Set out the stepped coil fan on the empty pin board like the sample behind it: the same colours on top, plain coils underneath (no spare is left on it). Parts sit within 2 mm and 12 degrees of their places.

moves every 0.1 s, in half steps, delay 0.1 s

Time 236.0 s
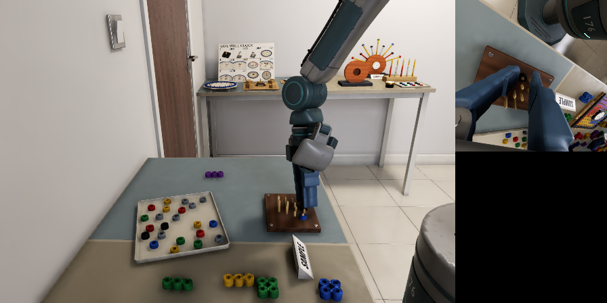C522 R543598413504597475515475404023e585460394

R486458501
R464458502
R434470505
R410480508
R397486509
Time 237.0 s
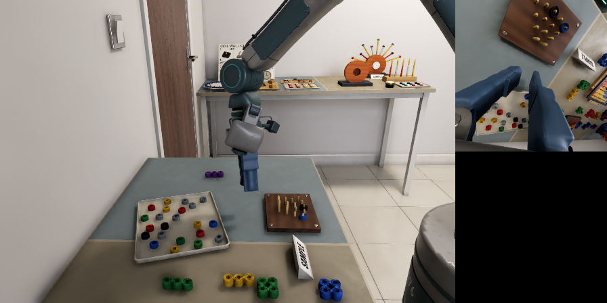C522 R507588418505597475515475404019e571468395

R393502509
R393502509
R393504509
R393508509
R394510509
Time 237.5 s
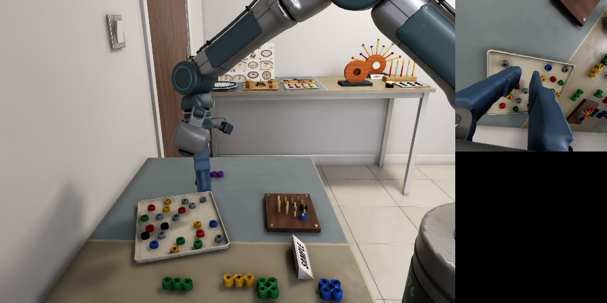C522 R480589420505597476514475404019e555482399

R393514509
R399518510
R406524508
R428526507
R456526504
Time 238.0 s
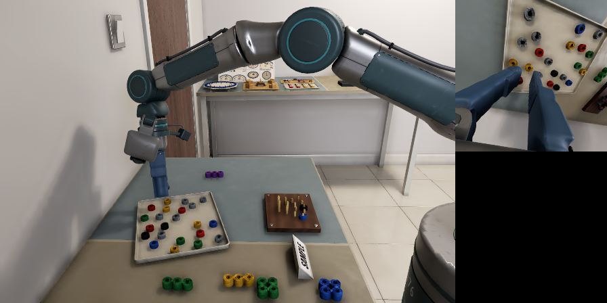C522 R454594423505597476514475404019e538506402

R482518501500502502500
hold
hold
R502498498
hold
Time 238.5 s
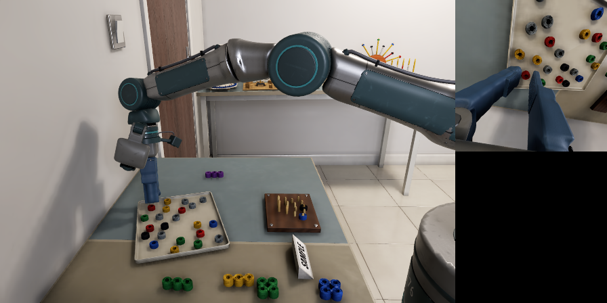C522 R450598423504597476513475404019e534516403

hold
hold
R504504494
R506512488
R506520490
R504522494
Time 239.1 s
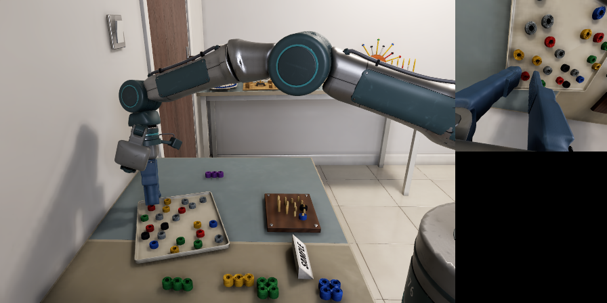C522 R450599423504597476513475404019e534515403

R502520498
R500512498
hold
R502500498
hold
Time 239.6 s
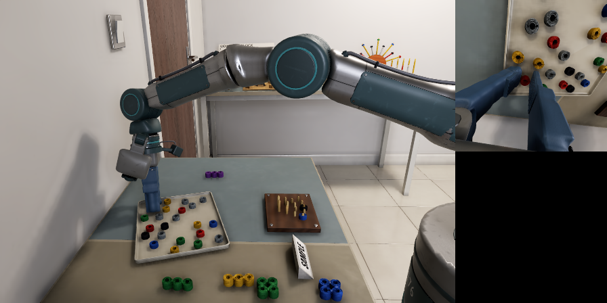C522 R450603422504597476513475404019e533517403

hold
R502500498500500500495
hold
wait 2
R504492498
R504478498500500500496
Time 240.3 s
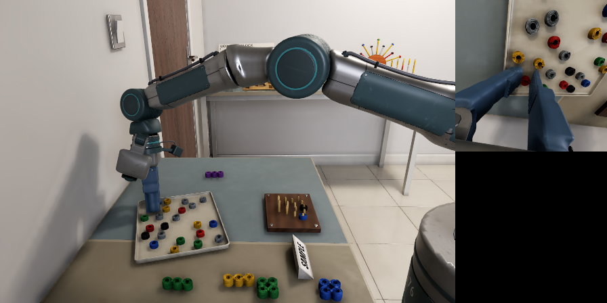C522 R450603422504597476513475404017e533517403

R516462499500498500500
R536452497500496500500
R566454499500494500500
R592460498500492500500
R610468498500490500500
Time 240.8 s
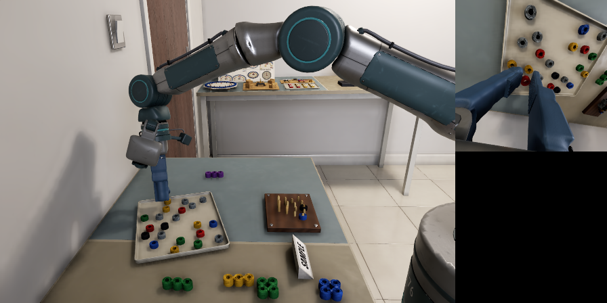C522 R459595422504597476516475404017e538505402

R616474498500488500500
R617478498500488498500
R615482499500488498500
R615486497500488498500
R618490498500488498500
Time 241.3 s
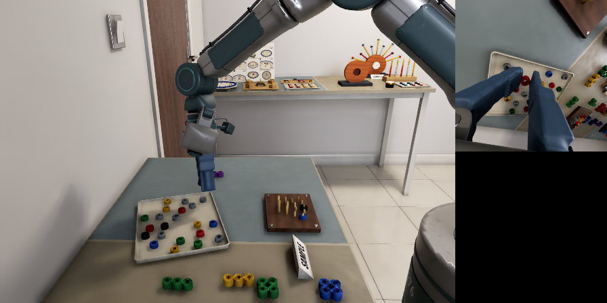C522 R487590422505597476526476406017e555482400

R618492498498488498500
R616492498500488498500
R615494498500488498500
R615498498500488498500
R612502500500488498500
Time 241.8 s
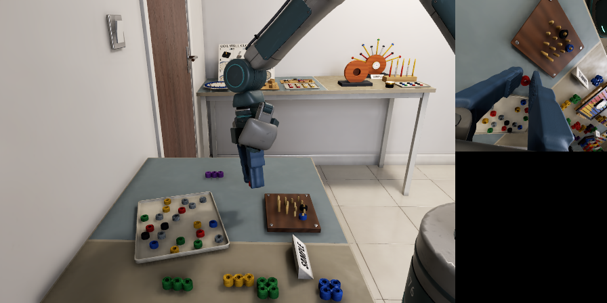C522 R516589422508597477535476410017e572468397

R606508500501488498500
R586510499501490498500
R558514498501492498500
R528512499
R511506500
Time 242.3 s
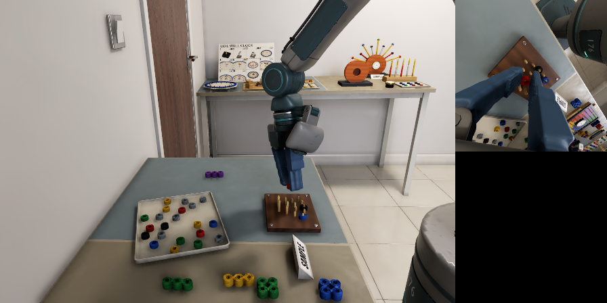C522 R537592422510597478542475413017e583462396

hold
hold
R503514499
R503532499
R503534499
R501522498
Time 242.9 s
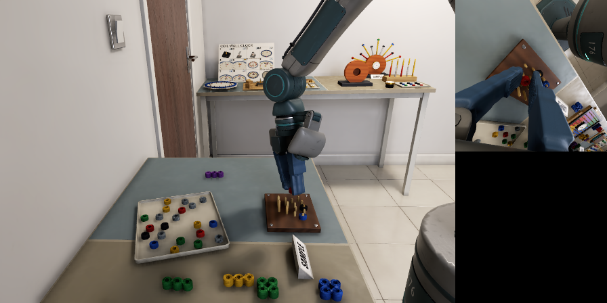C522 R538596422511597478542475413017e581463397

hold
R503502497
hold
hold
hold
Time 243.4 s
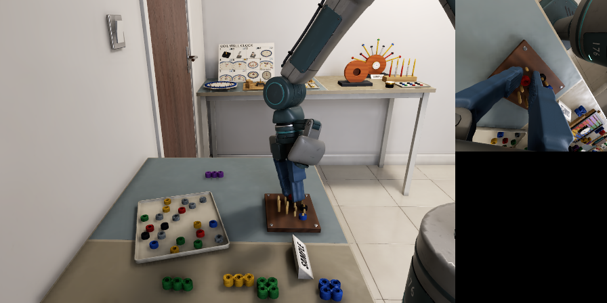C522 R538599422511597478542475413017e580464399

R501498498500500500510
hold
R501496498
hold
R501484496
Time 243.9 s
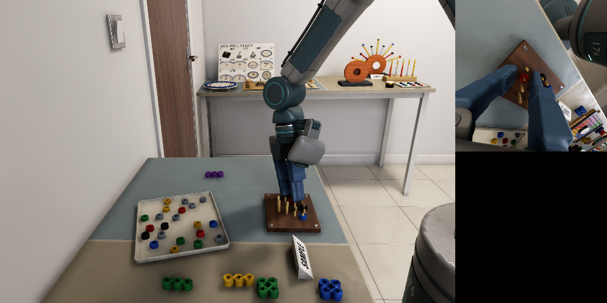C522 R538599422511597478542475413027e579464399

R501464496500500500492
R486452497500496500500
R458454498500490500500
R426468498500482500500
R400480497500474500500
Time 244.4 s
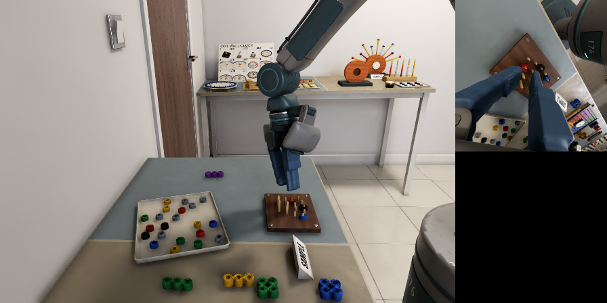C522 R532590422512597478546475415019e581462396

R387488499500468500500
R383492498499466502500
R384496498499466502500
R384498498499466502500
R382502498500466500500
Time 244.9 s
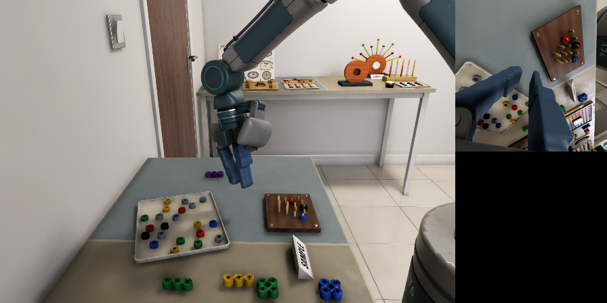C522 R504588422518597482568475431019e565472396

R382506498500466503500
R384510498500466503500
R384514499500466503500
R388520500501466502500
R396528500501466502500
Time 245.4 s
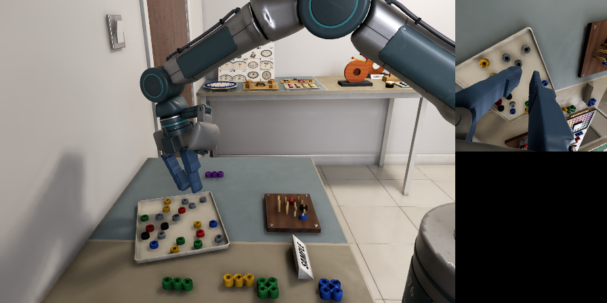C522 R474591422522597488585474454019e545492397

R419530500499470503500
R452530500499480503500
R479520499501490502500
R496508500501496502500
hold
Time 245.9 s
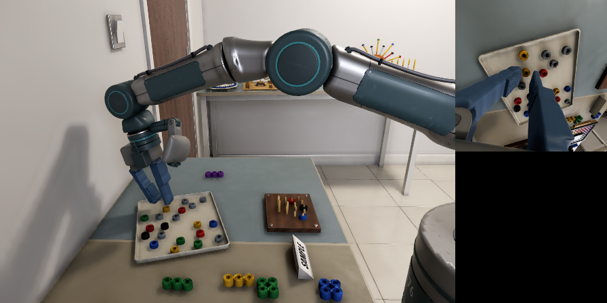C522 R459597422524597492592475470019e532514397

hold
hold
R509506496
R513516494
R511522495
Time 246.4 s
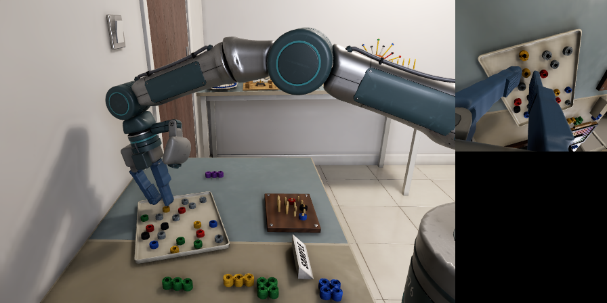C522 R460599422524597492592475471019e532514397

R505522498
R502518499
R502512499
hold
hold
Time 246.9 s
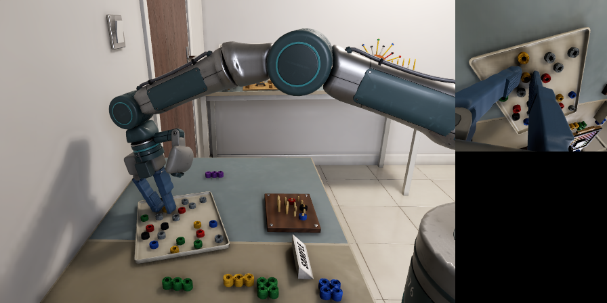C522 R461603422523597492592475471019e532514397

hold
R502498499500500500496
hold
hold
hold
R504498498500500500496
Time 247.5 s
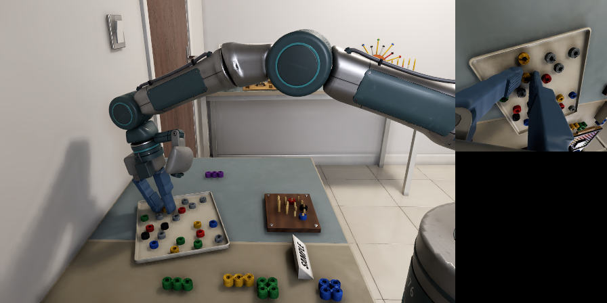C522 R460603422524597492592475471017e532515397

hold
R504496498
R501484497
R505470498
R524458496
R547454493
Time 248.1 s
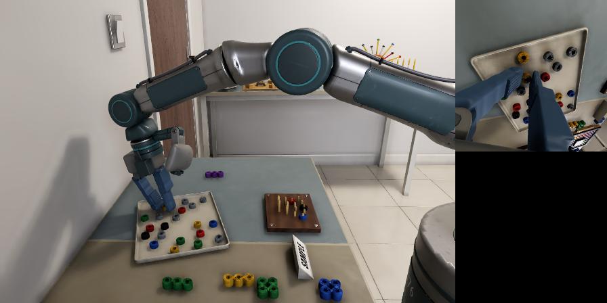C522 R461601422524597492592475471017e532513397

R576456489
R595462487
R607470486
R609476485
R609482485
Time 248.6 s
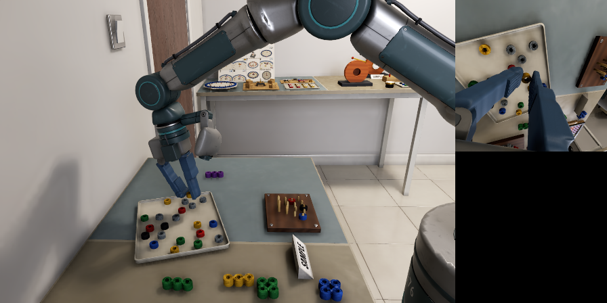C522 R479592419523597492593476471017e545490394

R608484483
R609488485
R611490484
R611492485
R609492485
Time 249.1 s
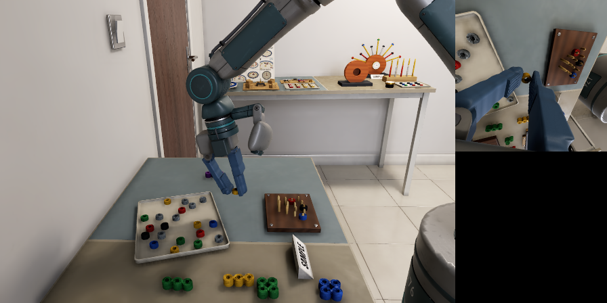C522 R506589416523597492593476471017e563472391

R609496485501498497500
R609500485
R602504484
R592508487
R567512489
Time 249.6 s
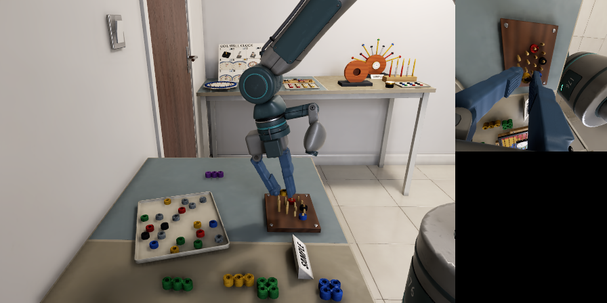C522 R533590412523597493593476471017e579461387

R541514494500500500500
R516508497
R506502498
hold
hold
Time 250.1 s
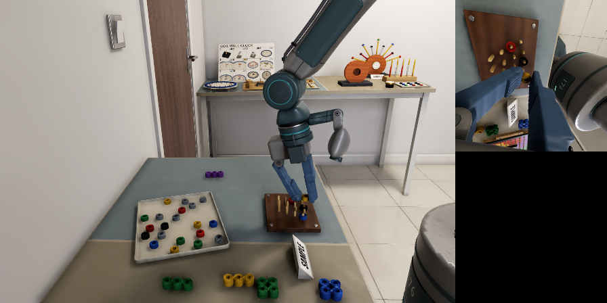C522 R542592411524597493593475471017e583459386

hold
R502516499
R502534499
R502538499
R500522500
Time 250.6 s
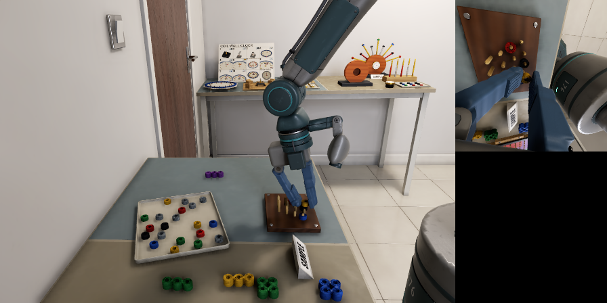C522 R542597411524597493593475472017e581460387

R502508499
hold
hold
hold
R501498497500500500510
hold
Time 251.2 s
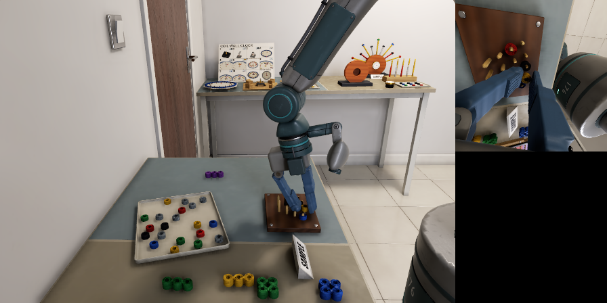C522 R542599411524597493593475472017e579461388

hold
hold
R496498500
R498480501
R494462501500498500497
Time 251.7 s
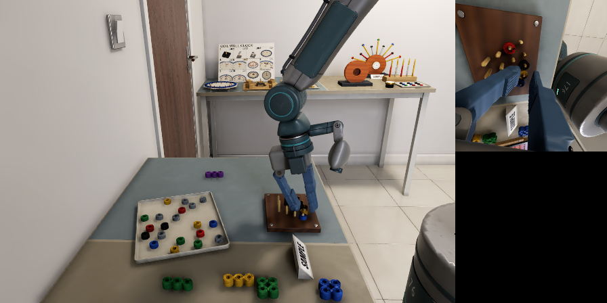C522 R543598411524597493593475471022e579461388

R476454504500496500500
R448460511500492500500
R419476518500486500500
R402484524500480500500
R394490524500478500500
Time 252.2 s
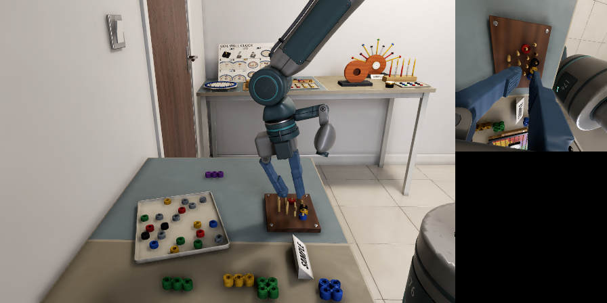C522 R533590413524597494594475477019e578461387

R392492524500478500500
R392496524500478500500
R393498524500478502500
R393500526500480502500
R392502524500480502500
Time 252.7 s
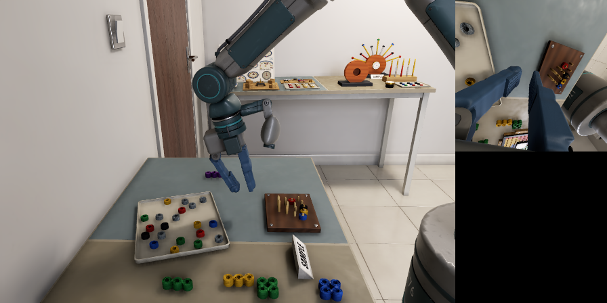C522 R506588419526597498597474495019e562472390

R390506524500478502500
R392508524500478502500
R393512526500478502500
R394516524500478502500
R401522522500478502500
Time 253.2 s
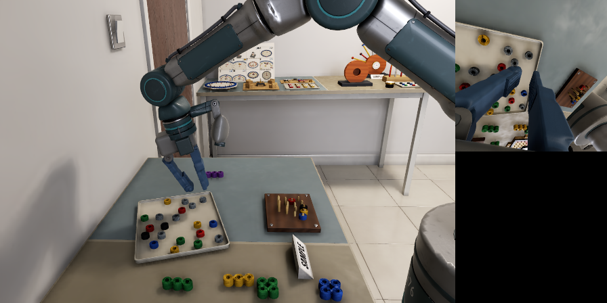C522 R478590426526597503596474513019e544491394

R413528521502480502500
R440530514502484502500
R467526508502490502500
R489512502
hold
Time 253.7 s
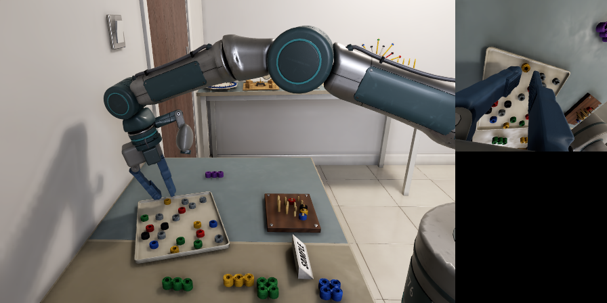C522 R460597430525597507593474527019e532514396

hold
R508506499
R512516502
R512522502
R506522501
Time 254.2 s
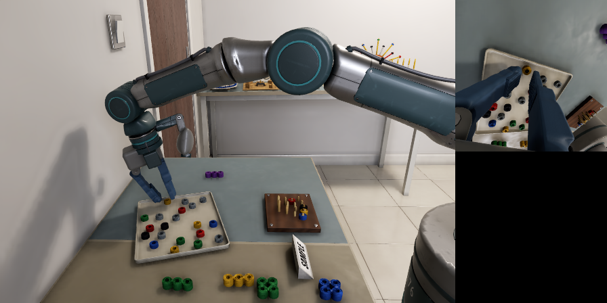C522 R460599430524597507593475527019e532514396

R502518498
R502512498
hold
hold
hold
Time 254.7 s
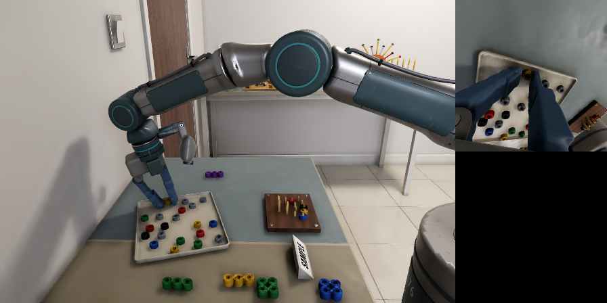C522 R460603431524597507593475527019e532515396

R502500498500500500496
hold
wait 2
R502492498500500500496
R502478498
R515462497
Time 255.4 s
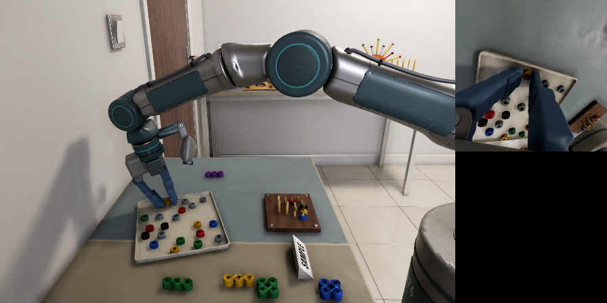C522 R460603431524597507593475527017e532515396

R536452494500498500500
R563452491
R588460488500498500500
R604468487500496500500
R611474487
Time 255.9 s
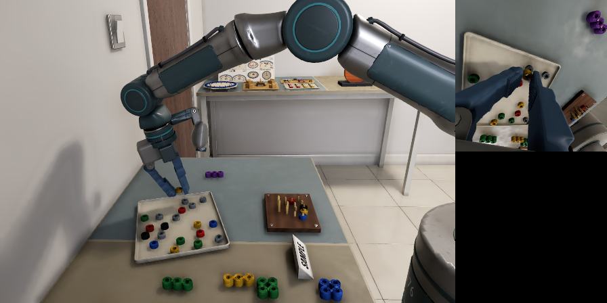C522 R471594429523597508593475528017e540498395

R611478486
R612484485498498498500
R612486485498496498500
R612488486
R612490487500496500500
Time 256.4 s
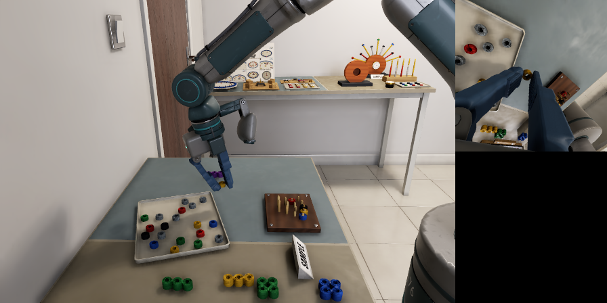C522 R498590426523597508592476531017e558476391

R610494485
R611496484500496498500
R611498485
R607502486500496498500
R601506487
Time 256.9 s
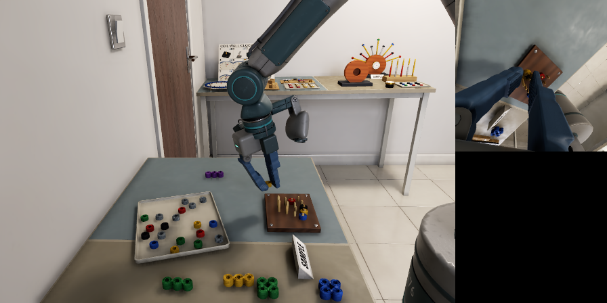C522 R526589423523597509591476534017e575463387

R582510489
R554514492500498500500
R528512497
R511506499
hold
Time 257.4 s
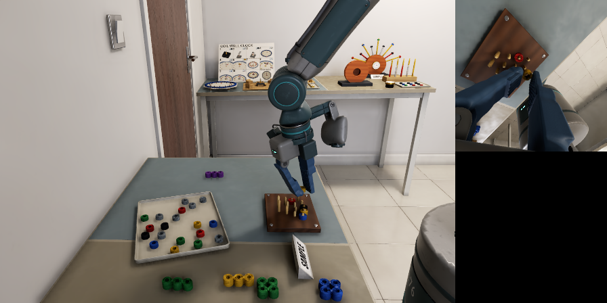C522 R543592421522597509590476536017e584458386

hold
hold
R502516499
R502532499
R502534499
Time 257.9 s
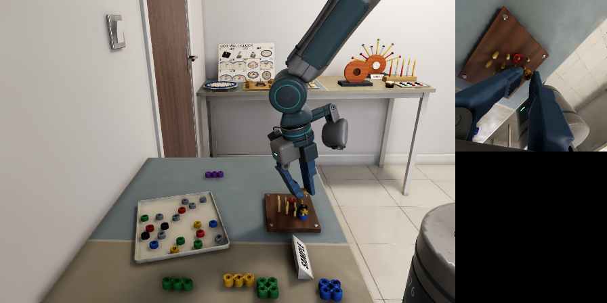C522 R544595421523597509590476536017e583459386

R501522498500500500500
hold
hold
hold
hold
R502498501500500500510
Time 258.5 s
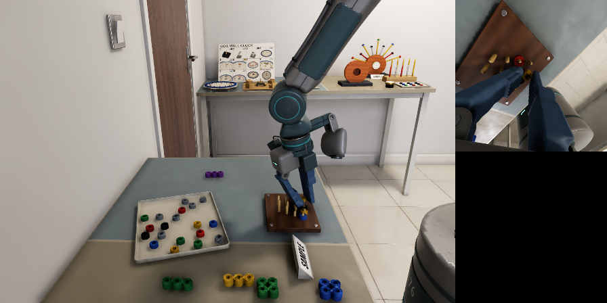C522 R543599421523597509590476536017e580461388

hold
hold
hold
R499498498
R499480498500500500497
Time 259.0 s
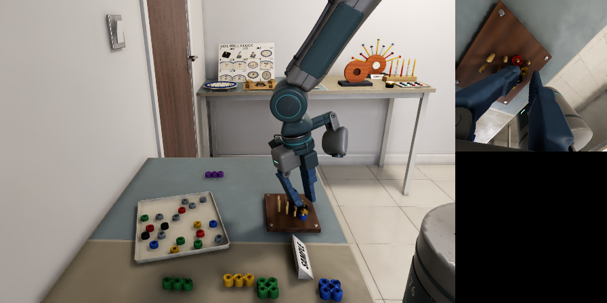C522 R544598421523597509590476536022e580461388

R495460496
R474452489
R450460478
R417474468
R401482462
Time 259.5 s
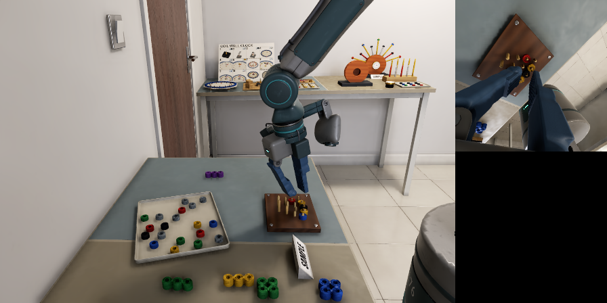C522 R537590418523597509590476536019e582459385

R392490457
R390496457500502500500
R390500457
R389504457
R392510457
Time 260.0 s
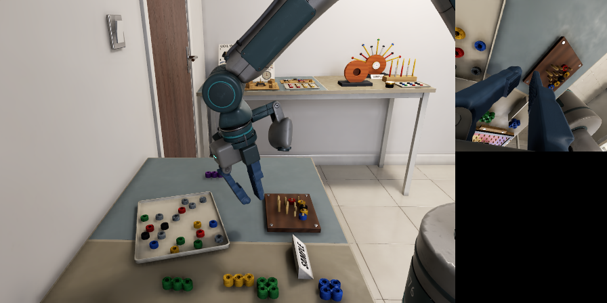C522 R509589408524597509590474535019e567466382

R393516459
R401524461
R414530467
R442532476
R470528490
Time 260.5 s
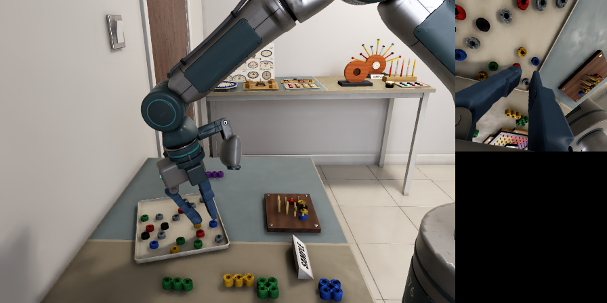C522 R484594398524597509590474535019e550480379

R490516497
hold
hold
hold
hold
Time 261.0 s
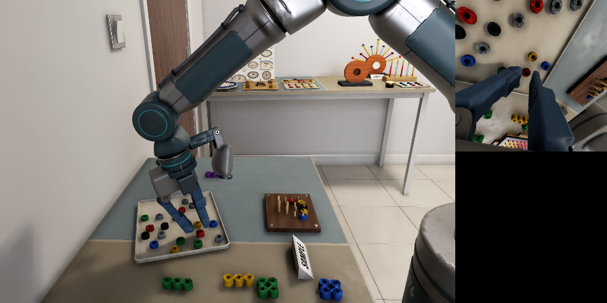C522 R482598397523597509590475535019e546484378

hold
hold
R504498501
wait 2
R500496500
hold
R504502501
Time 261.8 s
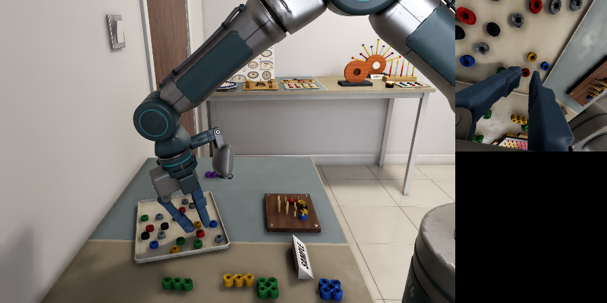C522 R482597398523597509590475535019e546484378

R508512502
R508520502
R506524502
R504522499
R502516499
